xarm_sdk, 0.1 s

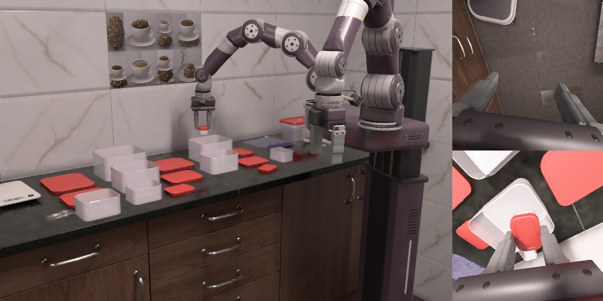R 433 -517 1001, -1 -16 -99, 100 -9 0, 42. L 336 366 1094, 0 0 -100, 0 100 0, 94. Base. Camera 925 1427 1411, -28 -93 -25, -96 29 0
right.set_servo_cartesian([433.4, -516.7, 1000.7, 180.0, 9.4, 84.7])
right.set_gripper_position(379)
left.set_servo_cartesian([336.1, 365.7, 1094.2, -179.9, -0.1, 180.0])
left.set_gripper_position(850)
base.move(0.0, 0.0, 0.0)

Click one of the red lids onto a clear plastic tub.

right.set_servo_cartesian([418.5, -572.5, 999.9, 179.9, 10.1, 89.2])
right.set_gripper_position(289)
left.set_servo_cartesian([335.9, 365.7, 1094.2, -179.9, -0.2, 180.0])
base.move(0.0, -0.1, 0.0)
